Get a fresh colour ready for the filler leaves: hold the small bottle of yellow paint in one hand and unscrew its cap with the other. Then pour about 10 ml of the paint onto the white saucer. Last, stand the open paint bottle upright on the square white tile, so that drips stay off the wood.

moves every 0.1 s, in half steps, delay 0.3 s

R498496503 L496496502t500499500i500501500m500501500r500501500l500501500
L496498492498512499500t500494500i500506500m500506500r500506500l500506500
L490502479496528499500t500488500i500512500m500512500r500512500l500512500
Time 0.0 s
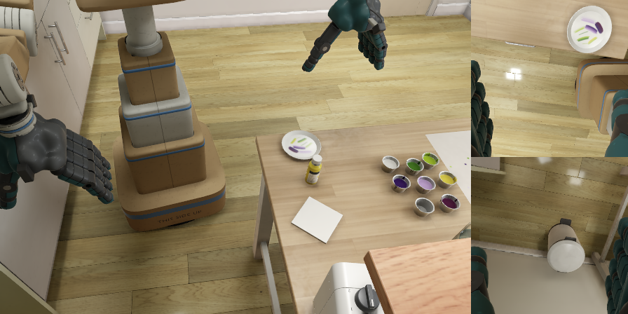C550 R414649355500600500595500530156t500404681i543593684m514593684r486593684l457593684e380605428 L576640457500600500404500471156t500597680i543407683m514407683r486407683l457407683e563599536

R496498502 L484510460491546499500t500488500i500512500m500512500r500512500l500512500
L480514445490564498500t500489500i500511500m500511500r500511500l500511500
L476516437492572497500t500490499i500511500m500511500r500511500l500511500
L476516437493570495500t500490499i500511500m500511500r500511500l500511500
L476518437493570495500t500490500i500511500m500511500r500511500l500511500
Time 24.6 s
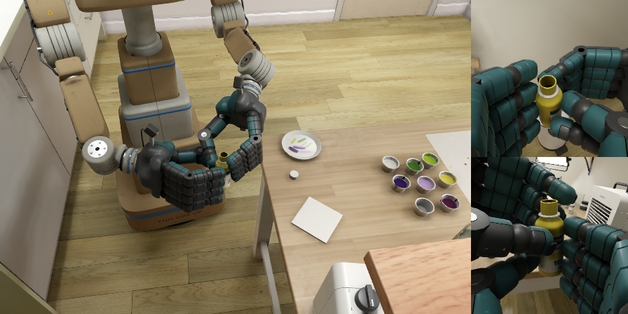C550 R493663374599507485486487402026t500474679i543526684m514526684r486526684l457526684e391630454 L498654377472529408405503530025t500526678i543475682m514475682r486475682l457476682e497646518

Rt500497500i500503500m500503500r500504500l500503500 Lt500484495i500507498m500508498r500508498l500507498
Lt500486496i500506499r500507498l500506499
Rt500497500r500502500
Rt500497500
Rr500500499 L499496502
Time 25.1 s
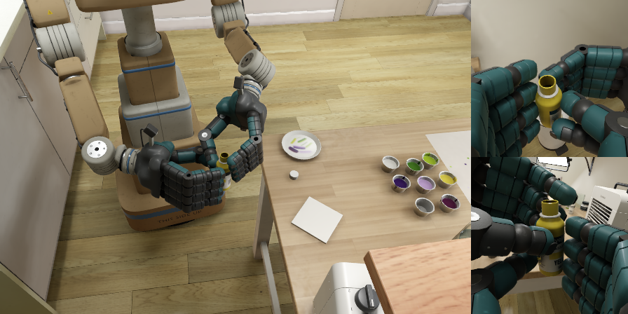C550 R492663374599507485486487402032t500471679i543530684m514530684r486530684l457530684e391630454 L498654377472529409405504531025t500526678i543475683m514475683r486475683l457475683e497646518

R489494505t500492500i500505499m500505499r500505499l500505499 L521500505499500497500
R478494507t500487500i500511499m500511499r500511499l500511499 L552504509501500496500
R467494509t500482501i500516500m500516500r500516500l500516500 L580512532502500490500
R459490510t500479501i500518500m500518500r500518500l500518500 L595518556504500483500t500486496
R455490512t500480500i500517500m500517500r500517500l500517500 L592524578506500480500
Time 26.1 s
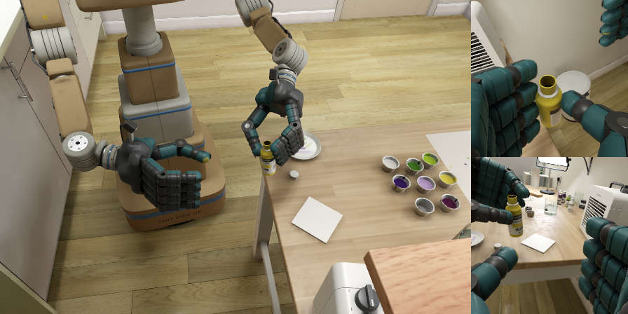C550 R480662376599507485486487402085t500444680i543555683m514555683r486555683l457555683e383636460 L526662395478539411407520532026t500527679i543475683m514475683r486475683l457475683e517643533

R454494510 L576538590513504453500i500510497l500510497
R454494507 L572548586514508444500
R459494506 L562550575516512443500
R464494507 L551546563515514447500
R474494506 L538538546512512458500
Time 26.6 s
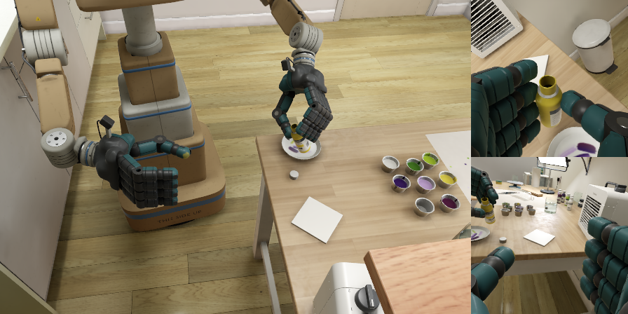C550 R468661378599507485486487402089t500441681i543556683m514556683r486556683l457556683e374639464 L549672421493554416421548538025t500526679i543475683m514475683r486476683l457476683e530636555

R481496504 L525528534512508469500
R488496504 L512516521508504481500
L503502507t500479492
R499496502 Lt500484495i500507498m500509497r500509497l500507498
Lt500486496r500508497
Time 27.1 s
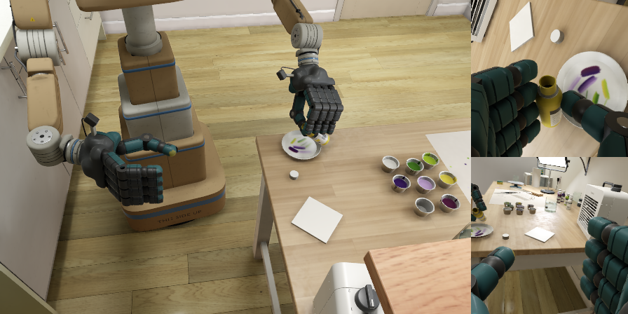C550 R460661379599507485486487402089t500441681i543556683m514556683r486556683l457556683e368641466 L561684435508563423450569552025t500526679i543476683m514475683r486476683l457476683e531633565

hold
hold
hold
hold
R499498502
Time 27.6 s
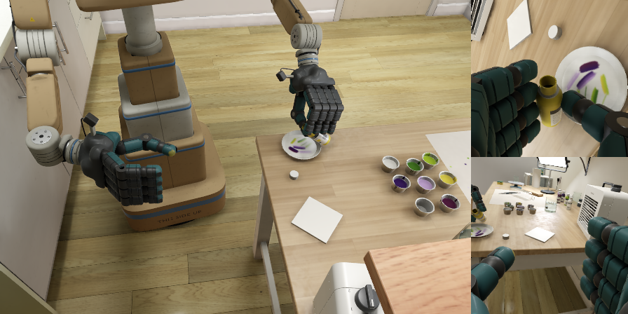C550 R460660379599507485486487402089t500441681i543556683m514556683r486556683l457556683e368641466 L561684435509564423450569552026t500527679i543476683m514475683r486476683l457476683e531633565

hold
R497496501
hold
hold
L501498503500500490500
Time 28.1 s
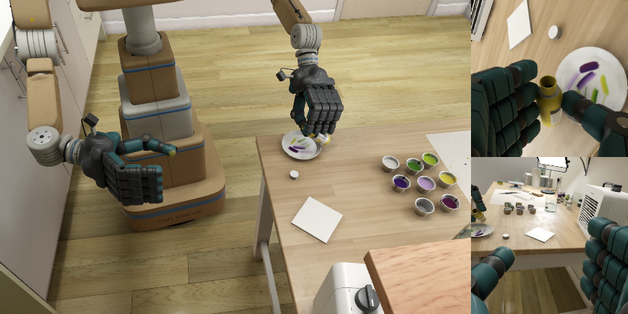C550 R460661379599507485486487402089t500441681i543556683m514556683r486556683l457556683e368641466 L561684435509564423450569552026t500527679i543476683m514475683r486476683l457476683e531633565

L502500504499502477500
L504500505500502466500
L505498503500500458500t500484495r500509497
L502498504501498457500t500481494i500508498m500510497r500510497l500508498
L501500503501498457500t500479492i500510497m500511496r500511496l500509497
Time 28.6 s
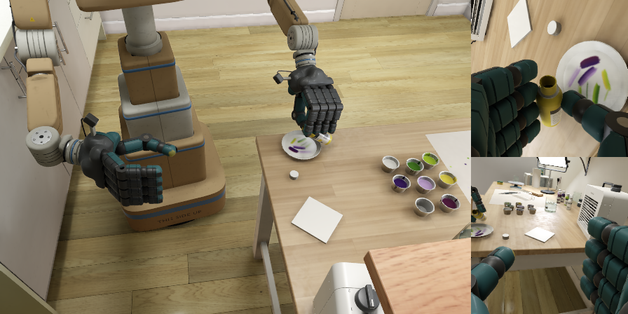C550 R460661379599507485486487402089t500441681i543556683m514556683r486556683l457556683e368641466 L562685435513563423456573552026t500527679i543476683m514475683r486476683l457476683e529634566

L497498501500500454500t500478492m500512496r500512496l500510497
L494496501499500456500
R499496502 L493496503500498461500
L493496503501498467500
L494496501500500476500t500476490i500510497m500510497r500510497
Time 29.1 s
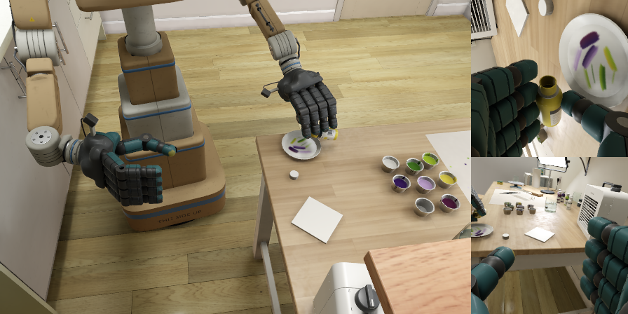C550 R460661379599507485486487402089t500441681i543556683m514556683r486556683l457556683e368641466 L563685436536553423489584553025t500527679i543476683m514476683r486476683l457476683e514642566

L494498501500500483500
L496498502500498490500t500478491i500509497m500509497r500509497
Lt500483494i500507498m500507498r500507498l500507498
Lt500484495
hold
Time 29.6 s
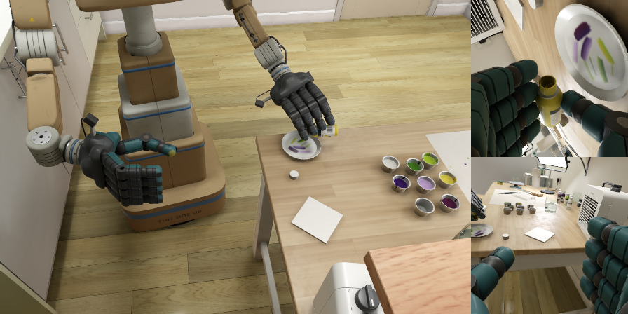C550 R460660379599507485486487402089t500441681i543556683m514556683r486556683l457556683e368641466 L562685436550541424513584553025t500526679i543476683m514475683r486476683l457476683e502646564

hold
hold
hold
hold
L497494501499502497500
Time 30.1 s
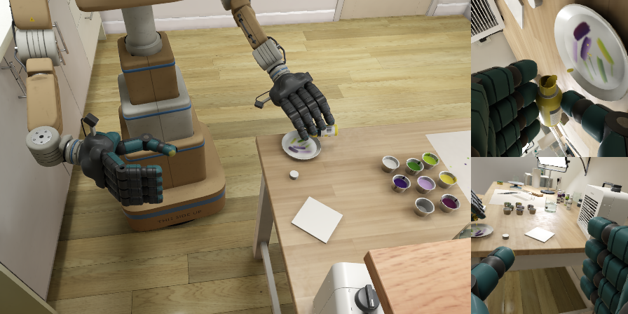C550 R460660379599507485486487402089t500441681i543556683m514556683r486556683l457556683e368641466 L562685436551540424513584553025t500526679i543475683m514475683r486475683l457475683e501646564

L497494501501502496500
L498496503501500496500
L496496502501500496500
L496496502499500494500
L497496501499500494500
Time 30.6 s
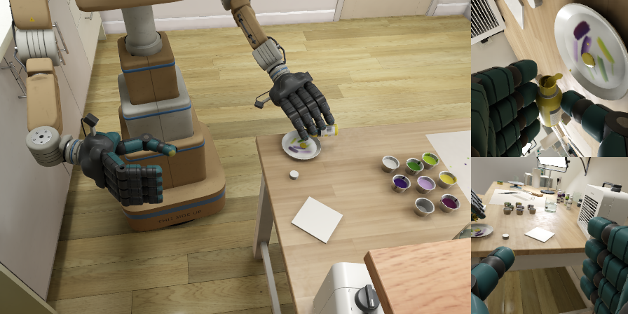C550 R460660379599507485486487402089t500441681i543556683m514556683r486556683l457556683e368641466 L562685436551540424515583553025t500526679i543475683m514475683r486475683l457475683e501646564

L497496501502500494500
L497494501501500496500
L496494502499500494500
L496496502499500494500
L496496502499500494500
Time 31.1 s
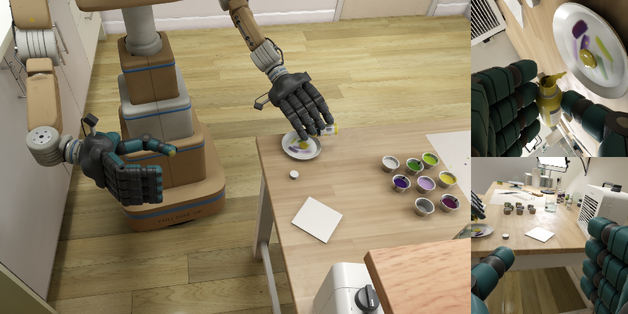C550 R460660379599507485486487402089t500441681i543556683m514556683r486556683l457556683e368641466 L562684436553538424519582554025t500526679i543475683m514475683r486475683l457475683e499646564

L497494501499500494500
L497494501501500496500
L497494501501500496500
L496494502499500494500
L496496502499498494500
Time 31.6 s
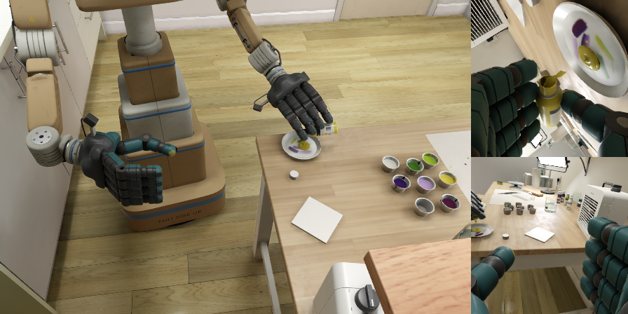C550 R460660379599507485486487402089t500441681i543556683m514556683r486556683l457556683e368641466 L561684436554534423523582553025t500526679i543475683m514475683r486475683l457475683e497647564

hold
L497494501501500498500
hold
hold
hold
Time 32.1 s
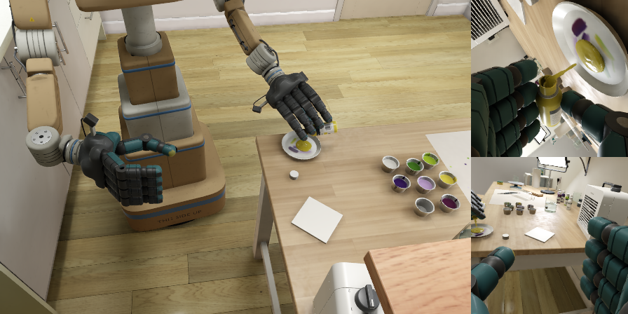C550 R460660379599507485486487402089t500441681i543556683m514556683r486556683l457556683e368641466 L561684436556533424525581553025t500526679i543475683m514475683r486475683l457475683e495647563

hold
L499496502
hold
hold
L499498502499500504500
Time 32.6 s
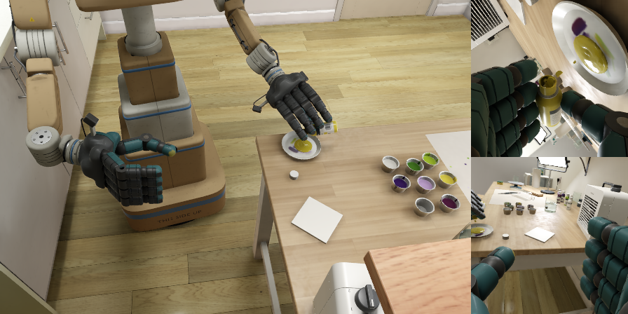C550 R460660379599507485486487402089t500441681i543556683m514556683r486556683l457556683e368641466 L561684436556533424526580554025t500526679i543475683m514475683r486475683l457475683e496647563

L503500502498500520500
L509502501498500538500
L509502501499500548500t500483494i500508498m500508498r500508498
L507500500500502553500t500480492i500509497m500509497r500509497l500509497
L504496501500502549500t500477491i500510497m500510497r500510497l500510497
